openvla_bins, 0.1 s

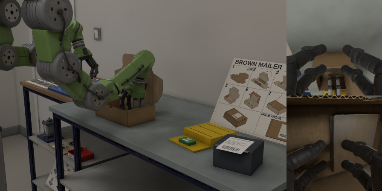R -59 68 1540, -25 83 49, -62 -53 59, 23, tips 19 -20 146, 18 19 146, -18 19 146, -18 -19 146. L -264 -92 1721, 32 95 -1, 74 -25 62, 23, tips 19 20 146, 18 -20 146, -18 -20 146, -18 20 146. Base. Camera 462, -1 -97 -23

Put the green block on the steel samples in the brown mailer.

129 111 122 122 129 122 49 128 128 128 128 128 128 128 128 128 128 128 128 128 128 128 128 128 128 47 128 128 128 128 128 128 128 128 128 128 128 128 128 128 128
